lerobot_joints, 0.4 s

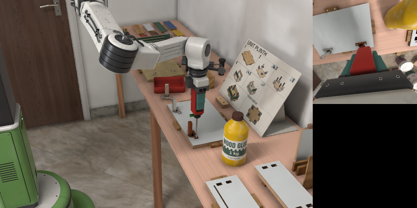R joints 91 81 -112 128 69 -78 -139, 667 -229 165, 1 0 -100, 1 -100 0, 46. Torso joints 553. Camera 204 -1327 864, 23 83 -51, 96 -28 -3
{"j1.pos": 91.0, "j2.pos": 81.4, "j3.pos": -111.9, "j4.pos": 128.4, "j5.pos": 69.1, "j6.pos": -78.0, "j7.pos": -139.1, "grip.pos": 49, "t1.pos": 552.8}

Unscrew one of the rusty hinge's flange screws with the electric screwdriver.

{"j1.pos": 91.0, "j2.pos": 80.9, "j3.pos": -112.7, "j4.pos": 128.1, "j5.pos": 68.2, "j6.pos": -77.6, "j7.pos": -139.1, "grip.pos": 39, "t1.pos": 552.2}
